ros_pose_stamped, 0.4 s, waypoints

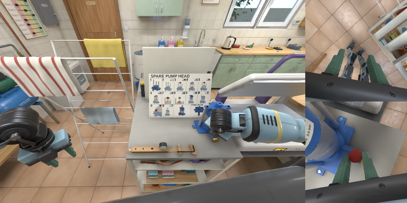R 372 -403 71, 22 -45 -87, -90 -43 0, 25. L 318 298 141, 1 -1 -100, 48 -88 1, 48. Base. Head -8 40. Camera 104 -11 566, 76 -11 -64, -15 -99 0
right_pose: {position: {x: 0.3717, y: -0.4031, z: 0.0707}, orientation: {x: 0.819, y: -0.514, z: 0.217, w: 0.136}}
right_gripper: {position: 0.0253}
left_pose: {position: {x: 0.3185, y: 0.2980, z: 0.1412}, orientation: {x: 0.969, y: 0.247, z: 0.002, w: 0.005}}
left_gripper: {position: 0.0481}
base: {forward: 0.0000, left: 0.0000, turn_left: 0.000}
head: {pan: -0.148, tilt: 0.699}

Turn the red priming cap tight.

right_pose: {position: {x: 0.3705, y: -0.4080, z: 0.0702}, orientation: {x: 0.875, y: -0.410, z: 0.233, w: 0.109}}
right_gripper: {position: 0.0353}
left_pose: {position: {x: 0.3188, y: 0.2973, z: 0.1411}, orientation: {x: 0.969, y: 0.247, z: 0.002, w: 0.005}}
base: {forward: 0.0001, left: -0.0002, turn_left: 0.000}
